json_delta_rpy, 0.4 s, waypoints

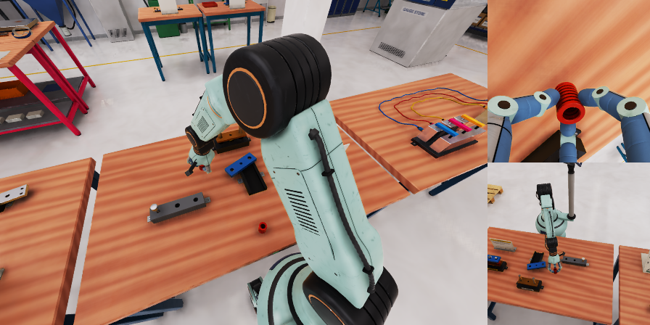R 533 194 64, 31 11 -94, 90 27 33, 23, tips 0 -20 146, 17 10 146, -17 9 146. Base. Head -20 52. Camera 40 184 658, 58 -21 -78, -35 -94 0

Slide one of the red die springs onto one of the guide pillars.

{"arm": {"position": {"x": 0.0, "y": 0.0, "z": 17.2}, "grip": 0.06, "thumb": {"thumb_x": 0.0, "thumb_y": 13.4, "thumb_z": -6.2}, "index": {"index_x": -18.0, "index_y": -10.9, "index_z": -10.0}, "middle": {"middle_x": 19.4, "middle_y": -8.4, "middle_z": -10.4}}, "base": {"forward": 0.0, "left": 0.1, "turn_left": 0.0}}
